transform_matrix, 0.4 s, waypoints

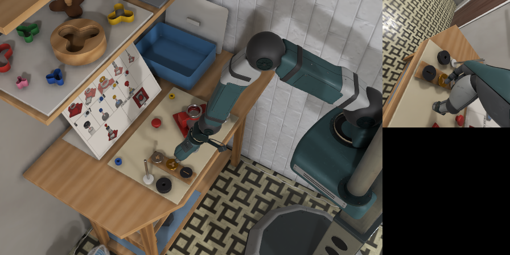R 474 295 91, 28 -35 -89, 24 93 -28, 35, tips 15 13 124, 15 81 125, 6 43 74. Base. Camera -164 872 1426, 43 -40 -81, -69 -72 -1
matrix: -0.928 0.243 0.283 0.474 0.138 0.928 -0.346 0.295 -0.347 -0.282 -0.895 0.091; gripper: 0.035; thumb: 0.015 0.013 0.124; index: 0.015 0.081 0.125; middle: 0.006 0.043 0.074
base: 0.000 0.000 0.000

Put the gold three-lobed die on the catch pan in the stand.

matrix: -0.804 0.573 0.161 0.497 0.550 0.818 -0.166 0.336 -0.227 -0.044 -0.973 0.083; thumb: 0.015 0.012 0.124; middle: 0.006 0.043 0.075
